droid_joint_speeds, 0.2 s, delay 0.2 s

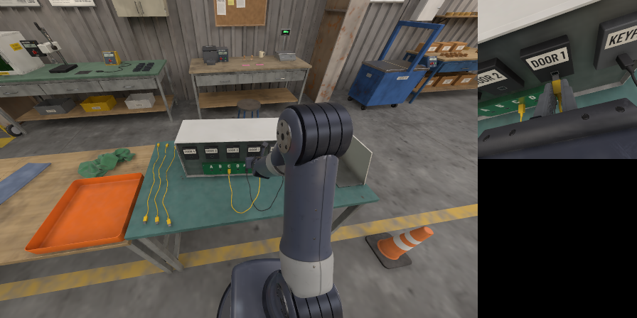R joints -10 35 107 20 -18 165, 603 72 186, 82 3 -58, 4 -100 0, 15. Torso joints 591. Base. Head 0 45. Camera 23 154 760, 71 0 -70, 0 -100 0

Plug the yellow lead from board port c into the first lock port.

[0.01, 0.04, -0.09, 0.02, 0.05, -0.03, 1.00, 0.000, 0.000, 0.000, 0.00, 0.00, 0.00]
